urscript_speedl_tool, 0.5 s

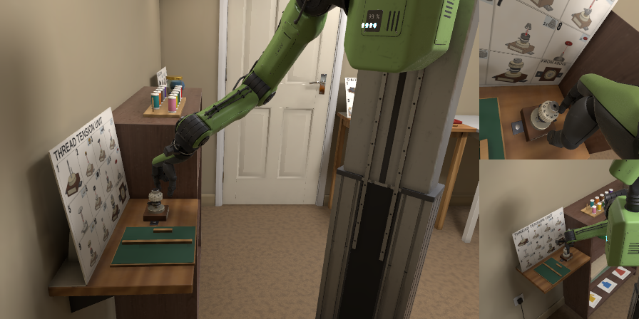R -198 426 913, -1 100 1, -77 -1 64, 20, tips 15 24 124, 14 74 126, 6 43 74, -10 40 66. Base. Camera 516, 1 34 94, 100 -4 0

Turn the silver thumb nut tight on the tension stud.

speedl(in_tool([0.039, -0.018, -0.002, 0.04, 0.00, 0.00]), a=5)
rq_move(211)
set_thumb([0.000, 0.000, 0.000])
set_index([0.002, -0.006, -0.002])
set_middle([0.000, 0.000, 0.000])
set_ring([0.000, 0.000, 0.000])
set_base([0.000, 0.000, 0.000])
